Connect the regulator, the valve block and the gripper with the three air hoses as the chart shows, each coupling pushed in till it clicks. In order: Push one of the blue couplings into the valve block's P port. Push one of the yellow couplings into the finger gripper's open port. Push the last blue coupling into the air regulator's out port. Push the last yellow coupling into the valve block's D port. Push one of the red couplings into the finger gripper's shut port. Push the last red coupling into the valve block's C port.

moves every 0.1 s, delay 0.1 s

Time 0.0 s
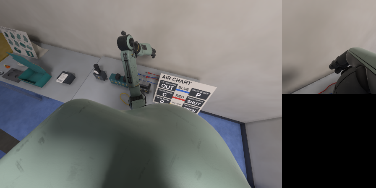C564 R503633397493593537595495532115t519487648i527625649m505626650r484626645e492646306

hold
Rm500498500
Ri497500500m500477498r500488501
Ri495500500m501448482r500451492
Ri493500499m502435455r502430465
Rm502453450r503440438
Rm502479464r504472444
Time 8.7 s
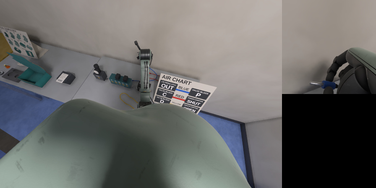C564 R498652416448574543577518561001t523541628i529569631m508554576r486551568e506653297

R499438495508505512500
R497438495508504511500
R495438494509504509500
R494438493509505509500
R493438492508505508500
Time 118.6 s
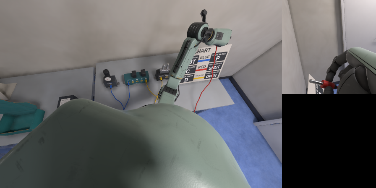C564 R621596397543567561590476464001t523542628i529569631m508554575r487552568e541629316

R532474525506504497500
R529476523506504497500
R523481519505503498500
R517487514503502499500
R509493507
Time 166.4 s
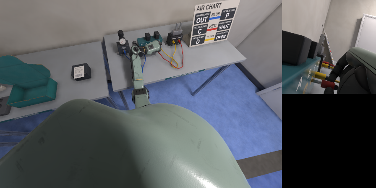C564 R534649435544573553581443512001t522540628i525568630m508553576r487551567e497640314

R499500504
R498499507
R497499508
R496500508
R497500506
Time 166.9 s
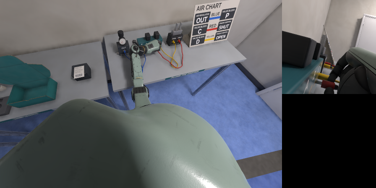C564 R534649438544573553581443511001t521540628i525568630m508553576r487551567e497638316

R498499505t503513495i502487494m500501500r500501500
R498499502t501504498i501495498
R499500500t501500500i500499500m500499500r500499500
Rt500499500i500500499m500499500r500499500
R500500499499500500500i500500499
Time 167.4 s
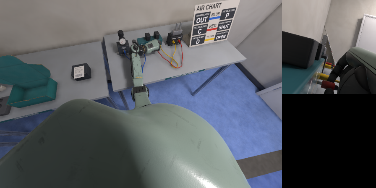C564 R534649439544573553581443512003t521539628i524569631m508553576r487551567e497638316

R502500492496500499500t500499499i500500499
R505500485494500498500t501497499i500502499
R504500488495500499500i500502499
R502500495
Rt501501501i500503500m500499506r500499505
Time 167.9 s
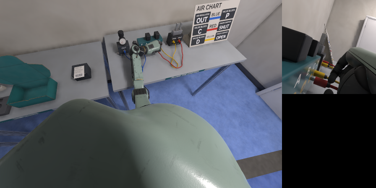C564 R535649434544575548580443516008t521536628i524572630m508553576r487550567e497640314

Rt501501501i500499500m500500513r500498512
Rt500504501i500496501
Rt500505500
Ri500495500
Rt501504500i501494500r500500501
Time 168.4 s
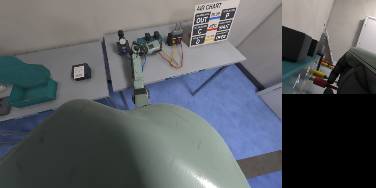C564 R535649434545575548580443516002t522540629i524569631m508553589r487548579e497640314

Rt500503500
Rt500499500i500499500
Rt501506497i501493496m500500499r500500498
Rt502513494i503487492m500500496r500500496
Rt502518491i503483489
Ri502484490m500500496r500500496
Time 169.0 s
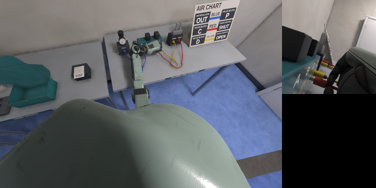C564 R535649434545575548580443515000t523543628i530565631m508553587r487548577e498640314

Ri498484490m500500496r500500497
R498500501i501484490m500500496r500500497
R498500503m500500496r500501497
R497500506m500500496r500501497
R495500509
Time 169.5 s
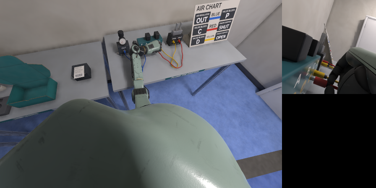C564 R535649435545575548580443515000t521544628i525565631m508553580r487549572e497639315

R494500511m500500497r500501497
R494501511
R495501510m500501498r500501498
R496500509r500501498
R495500509
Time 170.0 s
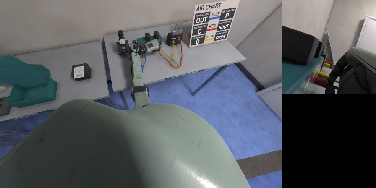C564 R534649438545575548581443515000t520544628i525565631m508553577r487550569e496637317

R495500510
R495500511
hold
hold
R496501505
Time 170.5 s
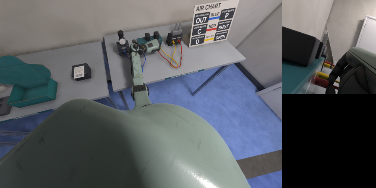C564 R534649439545575548581443515000t519544627i525565631m508554576r487551567e496636319

R497500501
R498500499499500499500
R498501498
hold
hold
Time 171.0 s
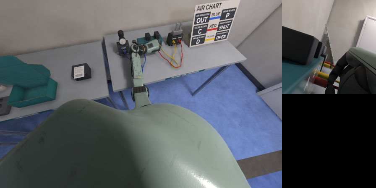C564 R534649437545575549580442515000t520544627i525565631m508554576r487551567e497638316

R498500501
Rr500501500
R498500501t503511495i502489493m500499503r500500503
Rt502502499i500500497m500500507r500497507
Rt502496501i499507499m499499512r500498508
R498500501t502495501i499508499r500499507
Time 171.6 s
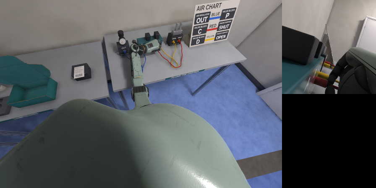C564 R534649437545575548580442515000t521544628i525568631m508553581r487549572e496638317

Rt502494501i499507500r500499506
Rt500497501i499503501m500500502
Rm500500501
R499499499t500499500i500501500r500500501
R495492495t500495500i500504499
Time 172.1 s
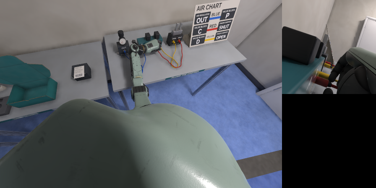C564 R533649437545575548580442515006t522538629i524575631m508553589r487548579e496637317

R492482489t500494500i499505500
R495470482500500501500
R502461476t500498500
R509457473
R513455472
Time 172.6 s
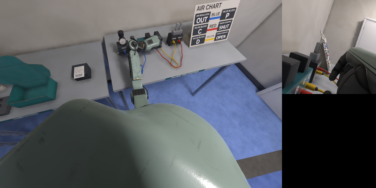C564 R533632427544576548581443516014t522533629i523580631m508553589r487548580e496641312

R514456472500501499500
R514458474
R512464477
R511470481
R508478486
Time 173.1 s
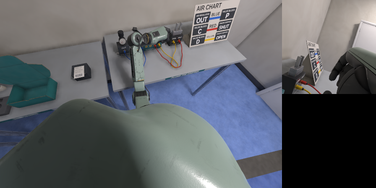C564 R539611413545575548580442515014t522533629i523580631m508553589r487548580e498642312

R505485491
R503492495
hold
R500500500
hold
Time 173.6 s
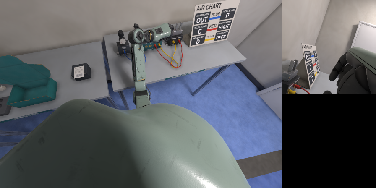C564 R541607410545575548580442515014t522533629i523580631m508553589r487548580e499642312

hold
hold
hold
hold
hold
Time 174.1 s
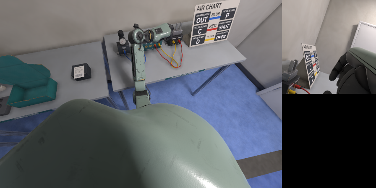C564 R541607411545575548580442515014t522533629i523580631m508553589r487548580e499642312

done
